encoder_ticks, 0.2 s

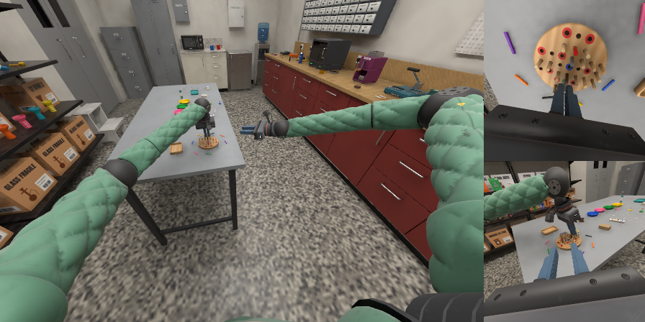R joints 100 48 -122 97 -134 -20 37, 899 -146 147, 46 86 -20, 89 -45 10, 26. L joints 70 14 -61 59 50 -87 41, 1053 58 47, 26 1 -97, -6 100 0, 4. Torso joints 616. Camera 150 -17 583, 75 -12 -65, -16 -99 0
3185,2595,655,3153,520,1817,2467,26,2841,2203,1357,2722,2621,1055,2513,4,616

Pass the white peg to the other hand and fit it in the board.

3185,2595,655,3153,520,1817,2467,26,2837,2203,1357,2721,2618,1059,2513,0,616
